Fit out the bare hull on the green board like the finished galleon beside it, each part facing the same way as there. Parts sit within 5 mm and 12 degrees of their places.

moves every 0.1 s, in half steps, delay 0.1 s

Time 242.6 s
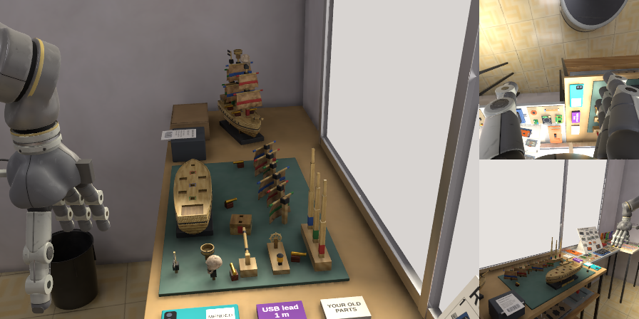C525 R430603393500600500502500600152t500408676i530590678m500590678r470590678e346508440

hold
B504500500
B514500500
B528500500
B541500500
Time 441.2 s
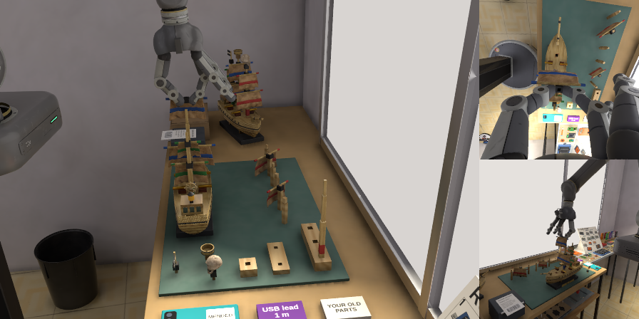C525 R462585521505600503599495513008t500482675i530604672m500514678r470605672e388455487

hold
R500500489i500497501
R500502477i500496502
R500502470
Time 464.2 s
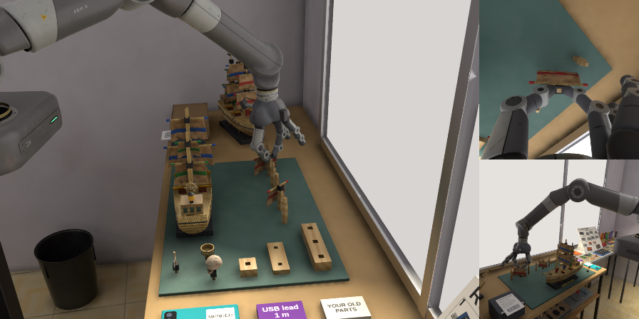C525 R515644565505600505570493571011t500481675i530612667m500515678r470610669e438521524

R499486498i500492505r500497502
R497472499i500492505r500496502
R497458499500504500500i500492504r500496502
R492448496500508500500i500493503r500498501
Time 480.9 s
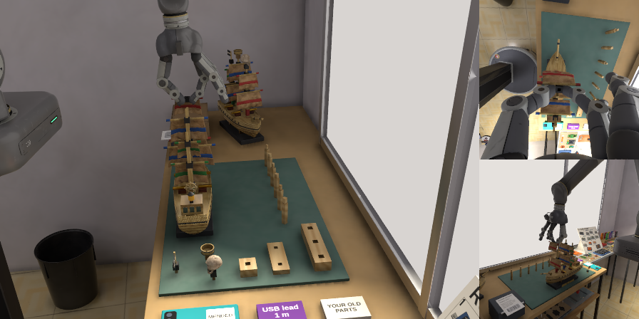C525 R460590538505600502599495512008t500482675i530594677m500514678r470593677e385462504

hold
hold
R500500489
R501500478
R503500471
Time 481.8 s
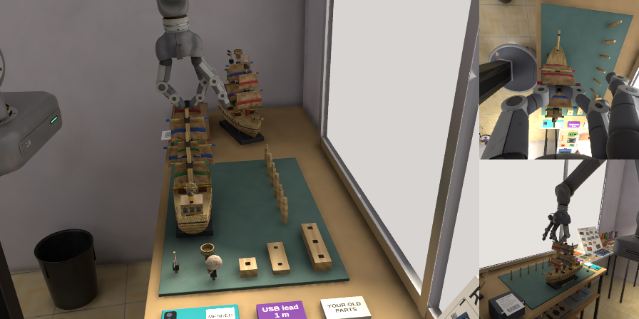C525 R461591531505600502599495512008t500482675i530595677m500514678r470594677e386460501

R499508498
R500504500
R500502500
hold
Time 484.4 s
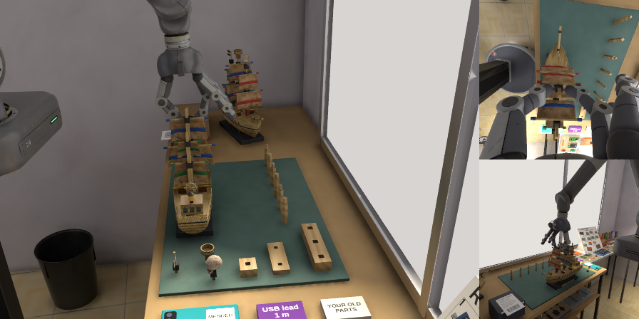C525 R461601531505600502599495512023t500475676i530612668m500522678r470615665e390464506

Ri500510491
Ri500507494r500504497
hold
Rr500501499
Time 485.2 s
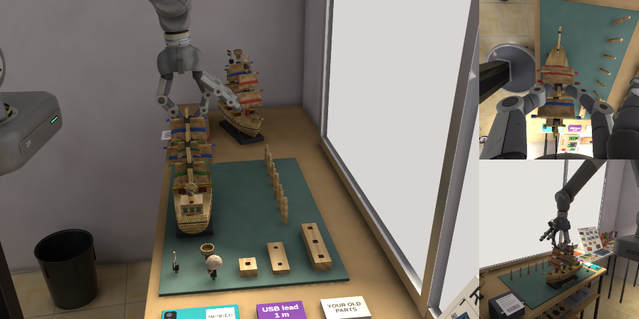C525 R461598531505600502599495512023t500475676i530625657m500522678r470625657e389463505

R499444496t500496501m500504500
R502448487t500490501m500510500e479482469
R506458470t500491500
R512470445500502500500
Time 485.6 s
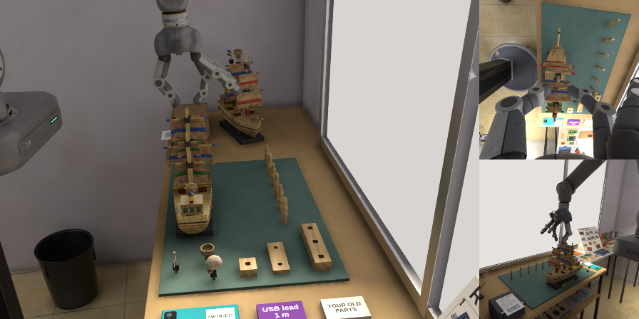C525 R462586528505600502599494512037t500469676i530625657m500530678r470625657e384458496

R516478420
R517490405
R518502400498500501500t500499500
R517514403
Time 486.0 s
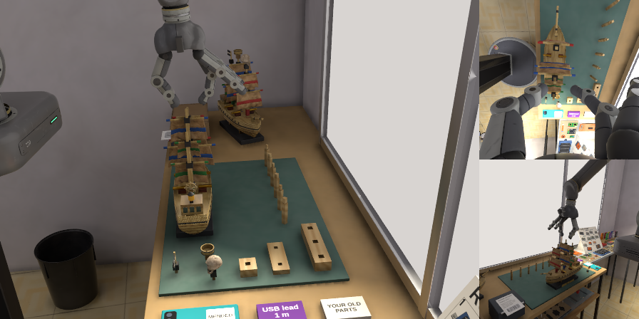C525 R465583508505600502599494511043t500466676i530625657m500532678r470625657e385455486

R517524405498502501500
R518534407e528508507
R518544411
R516554418497502499500
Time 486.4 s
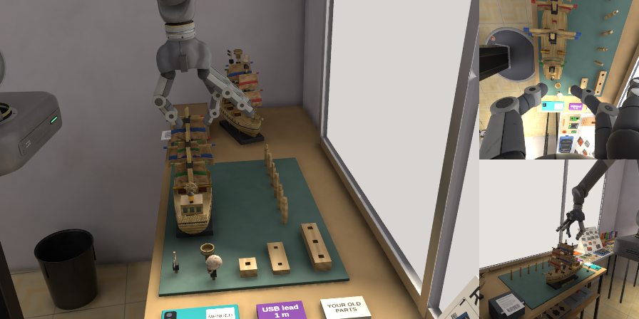C525 R469589490505600502599495511043t500466676i530625657m500532678r470625657e390456486

R515562423
R512570430
R510578439
R510586450
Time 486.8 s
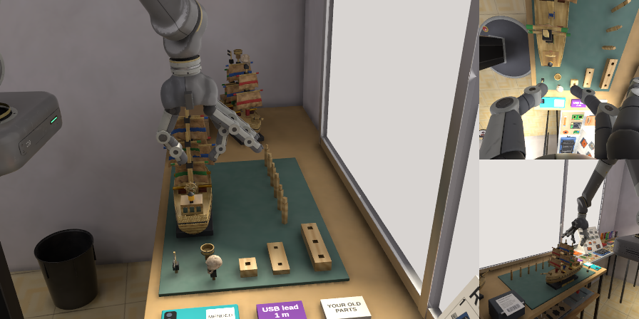C525 R472604474505600501599495510043t500466676i530625657m500532678r470625657e402460488

R508590457
R505592466
R504594475499502498500e581550489
R505592483
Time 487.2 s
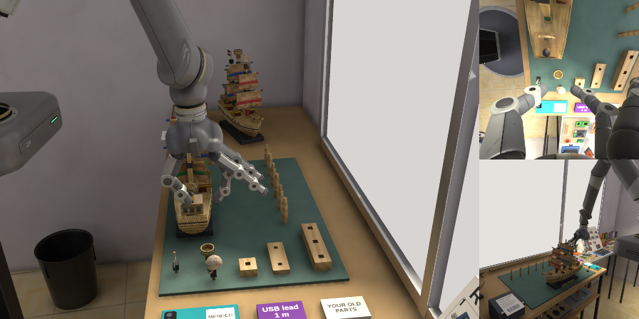C525 R474624465505600501599495510043t500466676i530625657m500532678r470625657e421470487

R504584492
R501562497
R500540500
R501518502
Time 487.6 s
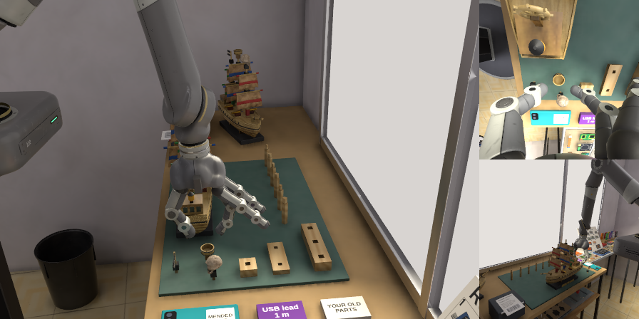C525 R474641463505600500599495509043t500466676i530625657m500532678r470625657e436480483

R501504502
hold
hold
hold
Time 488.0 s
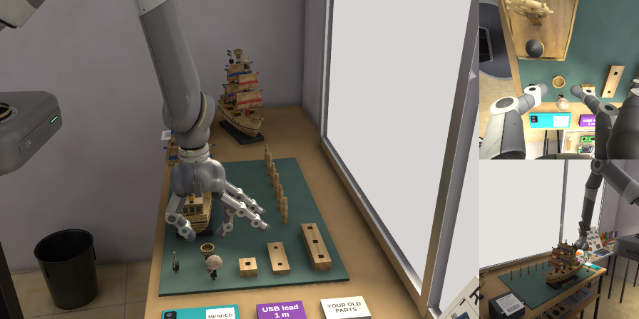C525 R474642463505600500599495509043t500466676i530625657m500532678r470625657e438482481

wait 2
R500514500
R502528499
R502536499
R502536499
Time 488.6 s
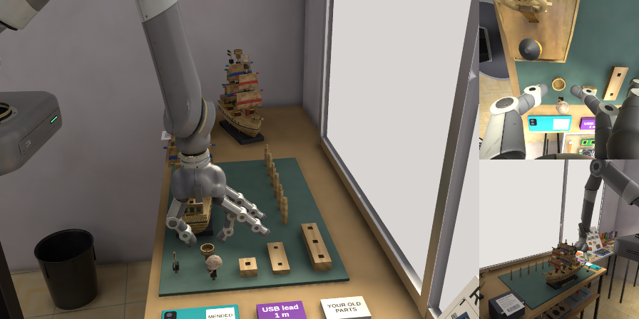C525 R475647463505600500599495509043t500466676i530625657m500532678r470625657e442485479

R499530498
R500520500
R500510500
hold
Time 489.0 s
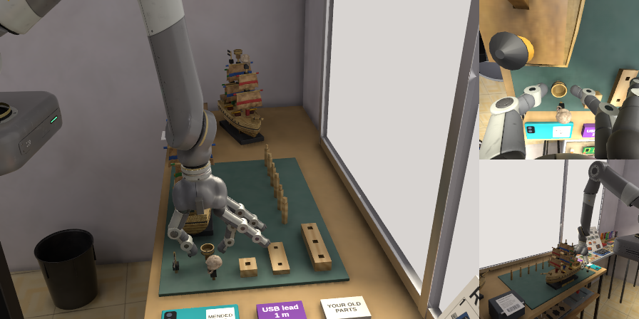C525 R475652463505600500599495509043t500466676i530625657m500532678r470625657e445488476

hold
Rt500504500m500495500
Rt500505500m500494500
hold
Rt500505500m500494500
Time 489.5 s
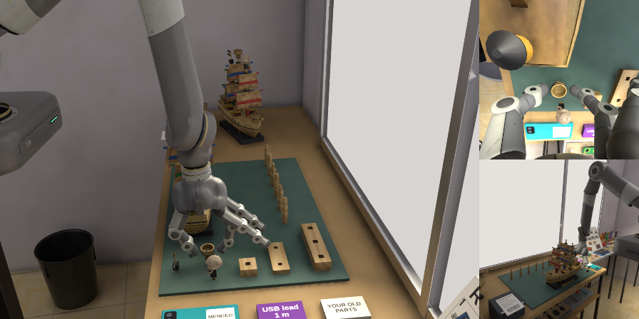C525 R475652463505600500599495509035t500469676i530625657m500528678r470625657e445489476

Rt500505500m500494500
Rm500494500
Rt500505500m500494499
Rt500502499i500499501m500495498r500499501
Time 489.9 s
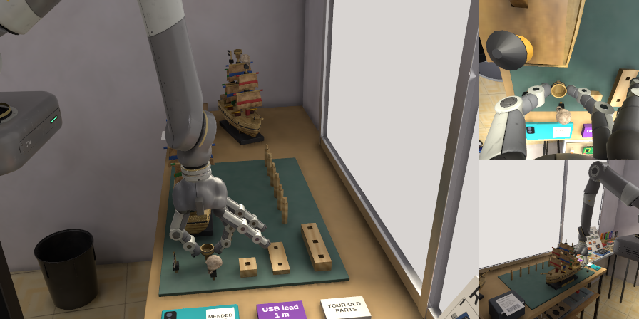C525 R475652463505600500599495509027t500473676i530625657m500523679r470625657e445489475

Rt500506498i500495504m500489496r500494505
Rt500510496i500493506m500482493r500493506
Rt500511496i500493506r500492506
Rt500511496i500492506m500482493r500492506
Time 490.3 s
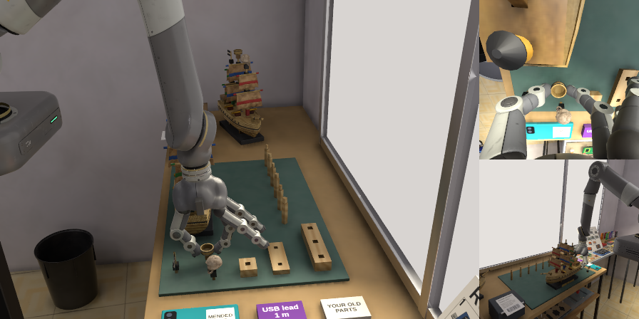C525 R475652463505600500599495509024t500474675i530620661m500521678r470619661e445489476

Ri500492506r500492506
Ri500492506r500492505
Ri500492505r500492505
R500498500i500492505r500492505
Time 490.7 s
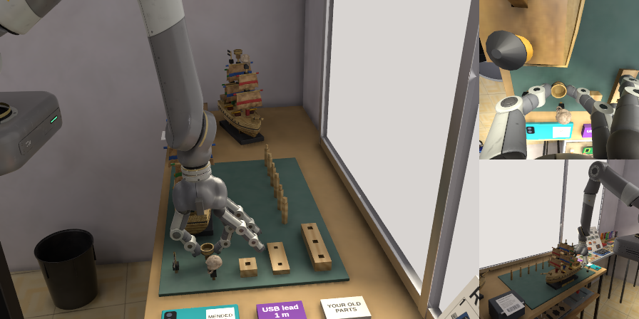C525 R475652463505600500599495509024t500475675i530611668m500521678r470609668e445489475

R500488500r500492505
R500472500i500494503r500492505
R498446501r500493504
R498426505i500495502
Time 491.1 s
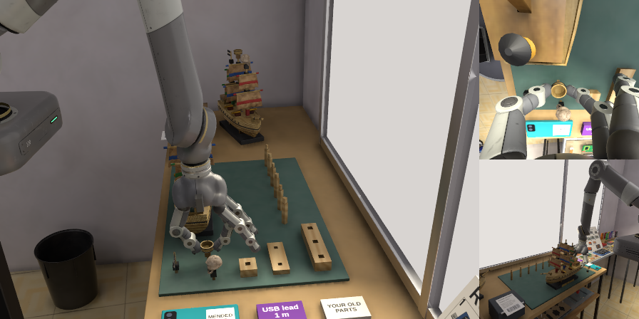C525 R475649463505600501599495509024t500474675i530604672m500521678r470601673e443486477

R497412510i500495502e433450556
R497406516e424450554
R496404525499500503500i500496502r500499500e418450544
R494406530e416452534
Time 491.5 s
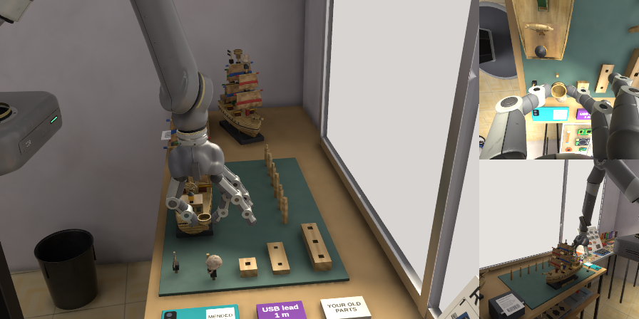C525 R474628466506600501599494509024t500474675i530597675m500521678r470597676e424472488

R493408534e418456525
R492410543r500498501
R490414550
R488418555
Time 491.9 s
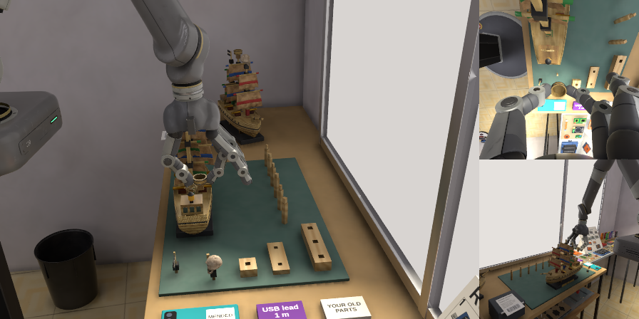C525 R472610473505600501599495509024t500474675i530595676m500521678r470596676e410464491

R487422560499500503500
R487426564
R487432570
R486436575
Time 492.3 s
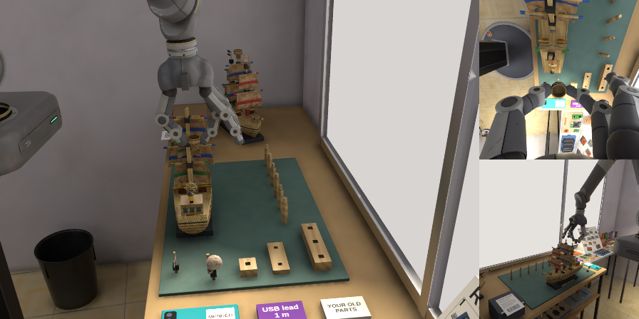C525 R469593485505600500599495509024t500475675i530595676m500521678r470594677e393457488

R484442580501500502500
R484450582
R484466576e481500511
R487484566499500503500e488504521
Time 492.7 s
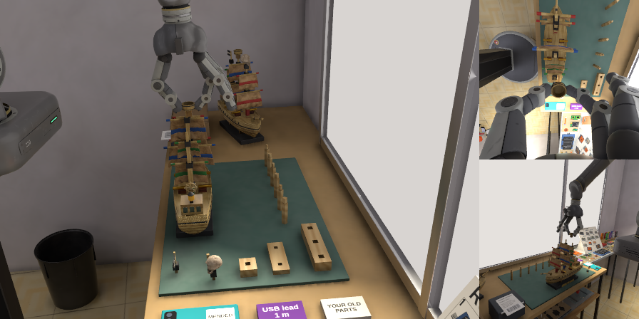C525 R466580502504600500600496509024t500475675i530595676m500521678r470594677e384454484

R490502544e499508522
R497514520
R498512507
hold
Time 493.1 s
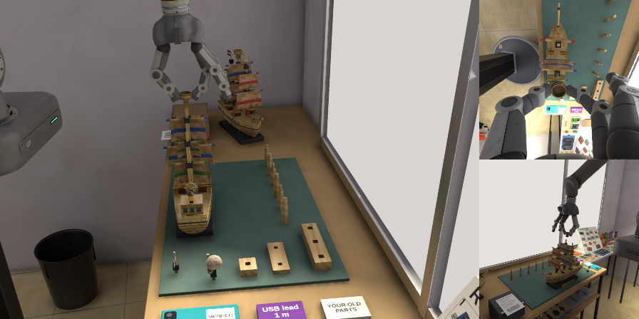C525 R463580512503600499600497509024t500475675i530595676m500521678r470594677e383455488

R500500500
hold
hold
hold
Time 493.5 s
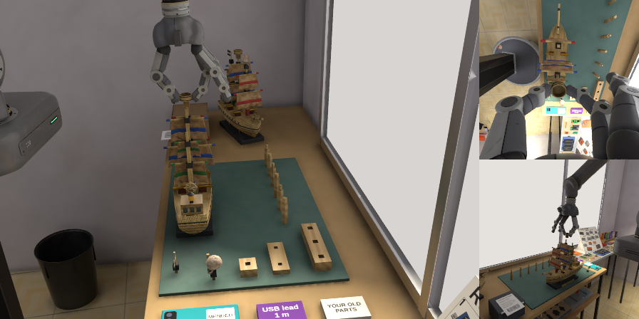C525 R463580513503600500600497509024t500475675i530595676m500521678r470594677e383455489

hold
R498500505
R497502510
R497506510
R498508507
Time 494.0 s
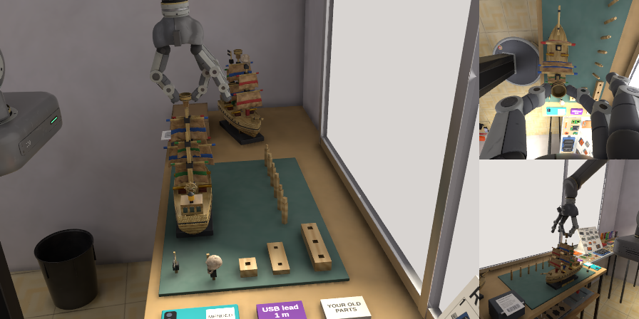C525 R463581514503600500600497509024t500475675i530595676m500521678r470594677e383456490

R499510503
R498510501
R500508500
R500506500
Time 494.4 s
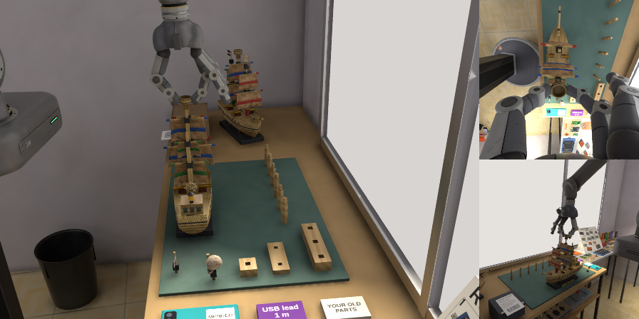C525 R463583515503600500600497509024t500475675i530595676m500521678r470594677e383456491

R499504498
hold
hold
hold
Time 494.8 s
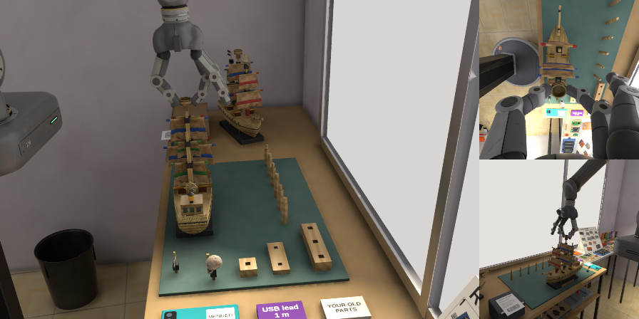C525 R463583515503600500600497509024t500475675i530595676m500521678r470594677e384456491

R500504500
R499506498
R501508497
R501508496
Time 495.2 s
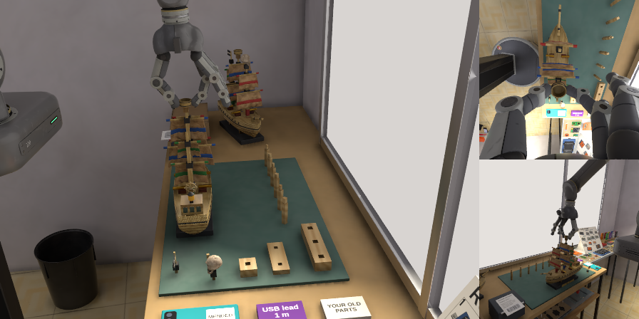C525 R463584515503600500600497509024t500475675i530595676m500521678r470594677e384457492

R499504492
R500500489
R501500491
R501500496
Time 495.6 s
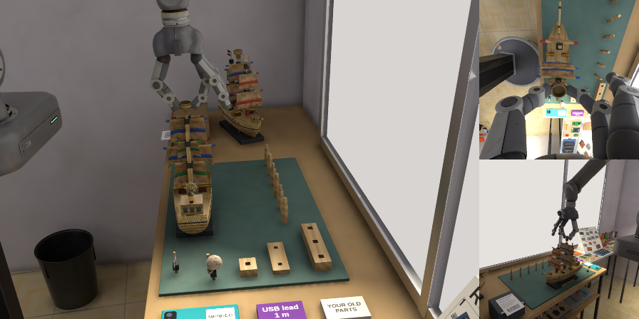C525 R463585513503600500600497509024t500475675i530595676m500521678r470594677e385457492

hold
hold
R499500504
R499500509
R499500509
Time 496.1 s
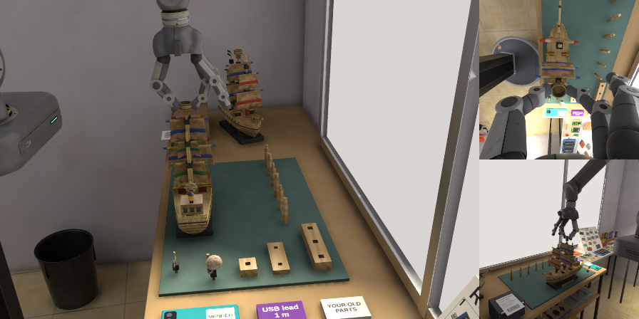C525 R463585513503600500600497509023t500475675i530595676m500521678r470594677e385457492

hold
hold
hold
Rt500506498m500491497
Rt500501500m500499500
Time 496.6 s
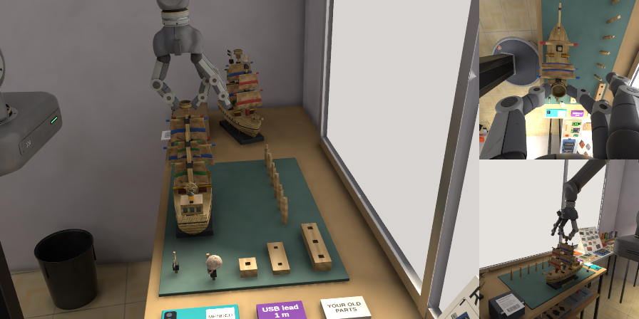C525 R463585514503600500600497509024t500474675i530595676m500522678r470594677e384457492

Rt500498500m500501500
Rt500497500m500502500
Rt500496500m500503500
Rt500494500i500509496m500507500r500509496
Rt500496500i500517491m500506500r500517491
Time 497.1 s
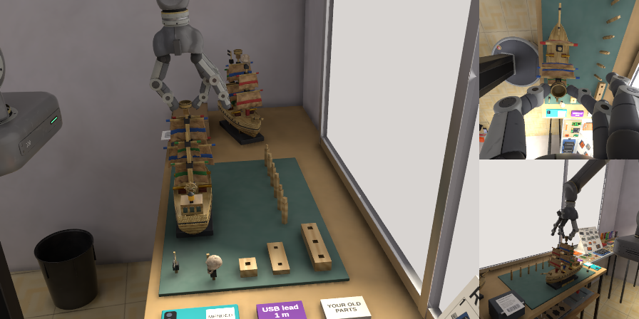C525 R463585514503600500600497509031t500471675i530595676m500525678r470595677e384457492

Ri500519489r500521487
Ri500515490r500518487
Ri500513490r500512491
Ri500510491r500509493
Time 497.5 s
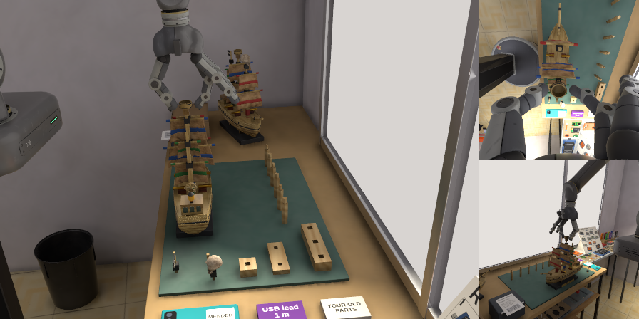C525 R463585514503600500600497509039t500468675i530615665m500530678r470617663e384457492

Ri500508494r500506495
hold
hold
R500482500r500503497
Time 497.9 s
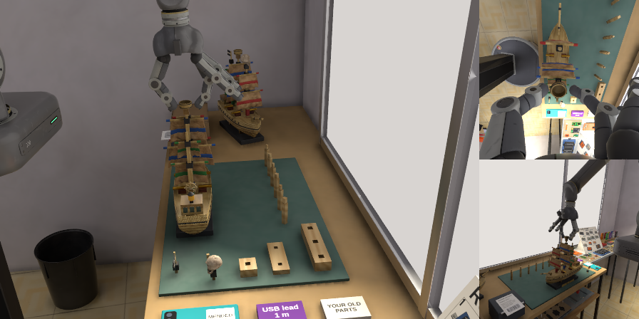C525 R463585514503600500600497509039t500468675i530624657m500530678r470622659e384457492

R502468499
R502466493
R503478484
R508496468
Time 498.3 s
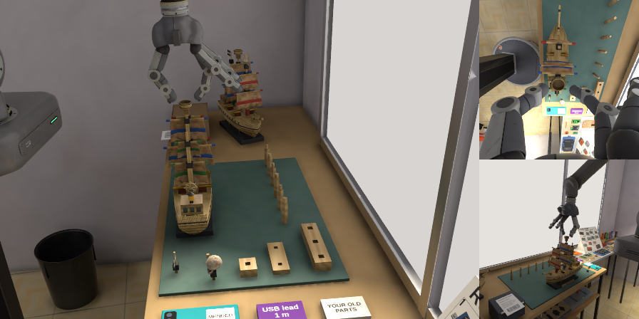C525 R463579513503600500600497509039t500468675i530624657m500530678r470622659e383455488

R511518447
R517538428
R519552421
R518558419e540514522
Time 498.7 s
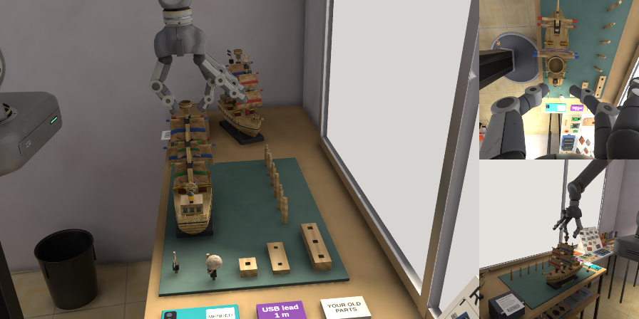C525 R466586498503600500600497509039t500468675i530624657m500530678r470622659e388456488

R518562419501500497500e548518521
R518564419
R519564421
R518566424
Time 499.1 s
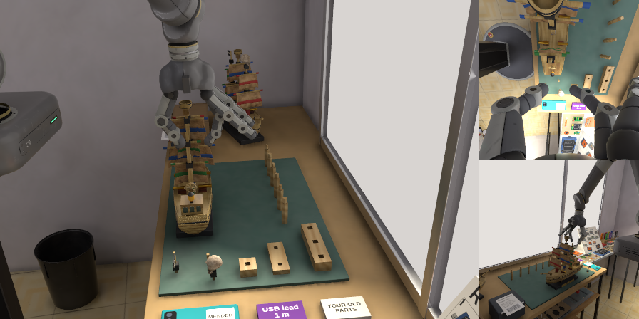C525 R471600481503600501600497509039t500468675i530624657m500530678r470622659e400461491

R516568426499500498500
R516570426
R516570426
R517572428
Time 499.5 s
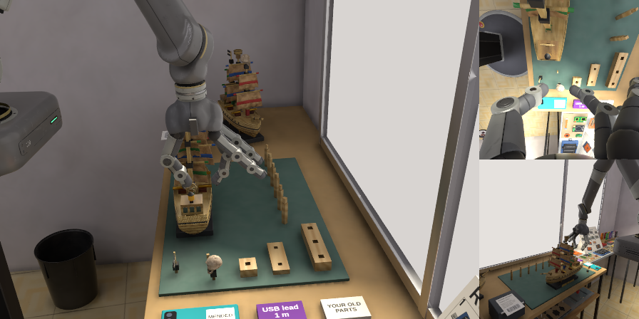C525 R475616465504600500600496509039t500468675i530624657m500530678r470622659e418468488

R514572431
R514572438e570542458
R511570447501500496500e563542457
R507556466e546534463
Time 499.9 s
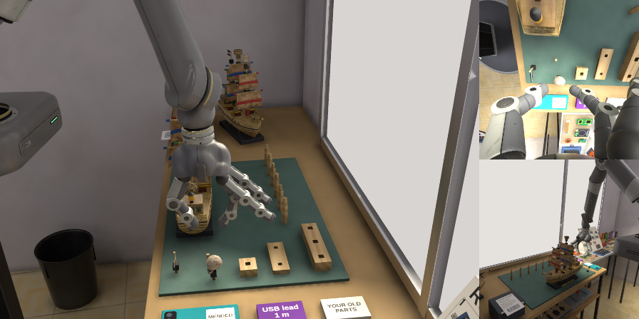C525 R478631452504600500600496509039t500468675i530624657m500530678r470622659e431476482

R505536483e529522473
R502518495e512510487
Re502502495
hold
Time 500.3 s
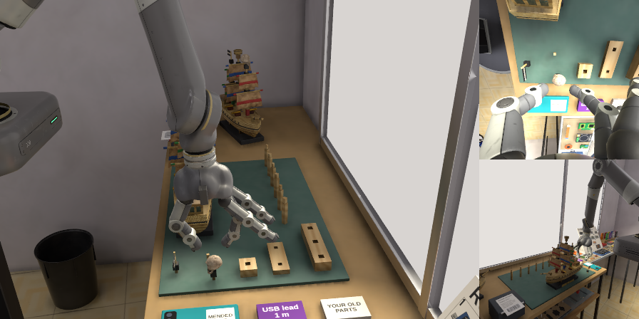C525 R479638449505600501599495509039t500468675i530624657m500530678r470622659e438481476

hold
hold
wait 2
R500514500
R502530499
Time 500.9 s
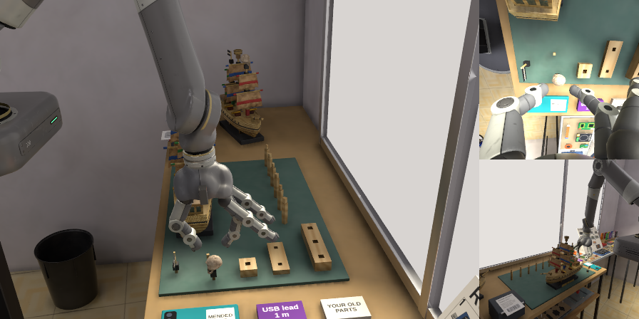C525 R479638449506600501599494509039t500468675i530624657m500530678r470622659e439482476

R501544497
R501546497
R500538500
R500524500
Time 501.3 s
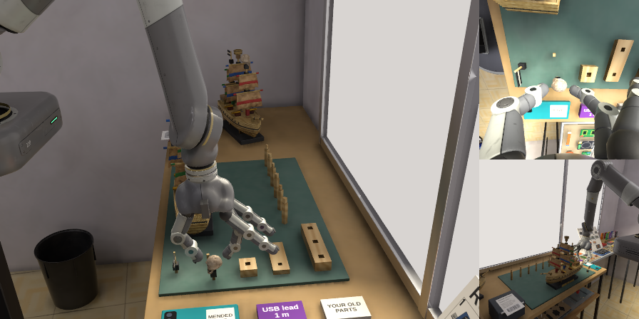C525 R479646448505600501599495509039t500468675i530624657m500530678r470622659e444487472

R500512500500500500500
hold
hold
Rt500503501m500496500r500502498
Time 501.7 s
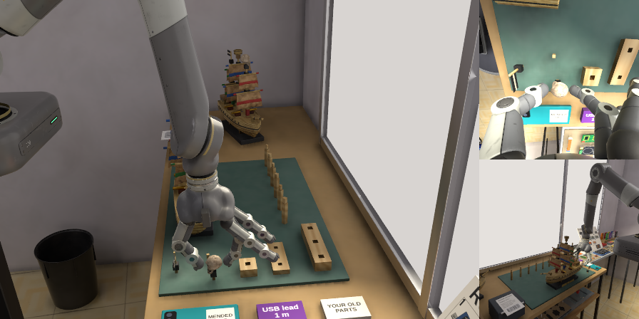C525 R479650448505600501599495509039t500468675i530624657m500530678r470622659e446489471

Rt500504501m500495500
Rt500504500m500495500
Rt500505500m500495500r500503497
Rt500506500m500495500
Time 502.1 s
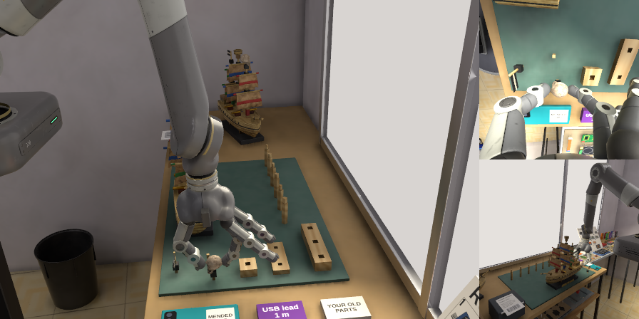C525 R479650448505600501599495509031t500471676i530624657m500525678r470621660e446489471

Rm500495500
Rt500505500m500495500
Rt500503499m500494498r500503497
Rt500507497i500494505m500487495r500500499
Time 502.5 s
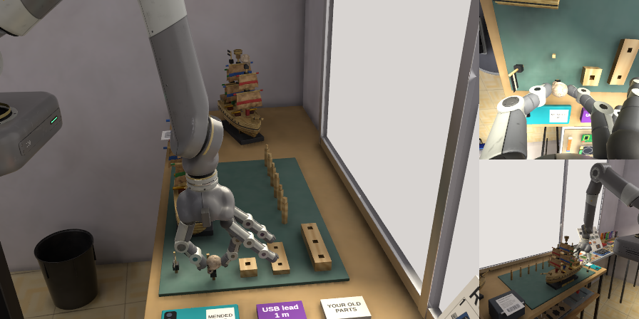C525 R479649448505600501599495509024t500475676i530624657m500523679r470621660e446489471

Rt500512495i500493506m500480491r500496503
Rt500513495i500492506m500480492r500494505
Rt500514495i500492506m500479492r500494504
Ri500492506r500496503
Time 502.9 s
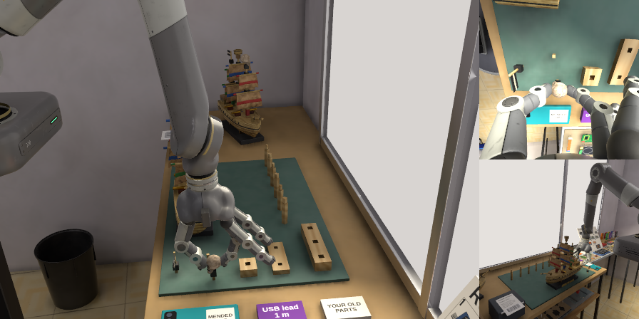C525 R479650448505600501599495509022t500476676i530617663m500521678r470613667e446489471

Ri500492505r500496502
Ri500492505r500495503
R500496500i500492505
R500484500i500492505r500494504
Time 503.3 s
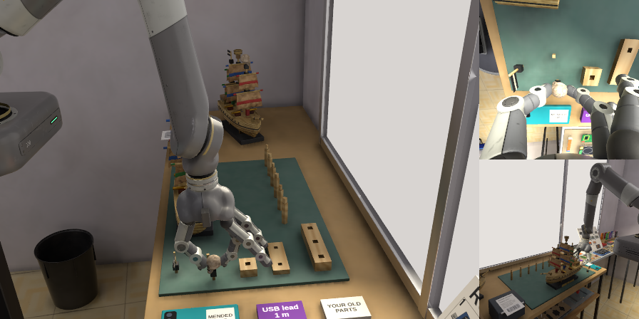C525 R479650448505600501599495509022t500476676i530607670m500521678r470607670e446489471

R500468500i500492505r500494503
R500444506
R499424515
R498412530i500498501r500496502
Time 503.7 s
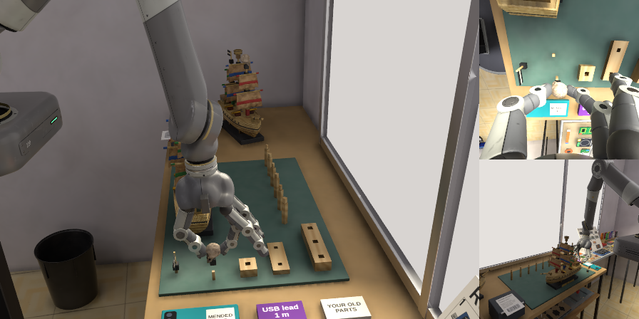C525 R479640449505600501599495509022t500476676i530599675m500521678r470601674e441484474

R499410545
R501412557i500499500r500495502
R504416564e429464557
R505422568
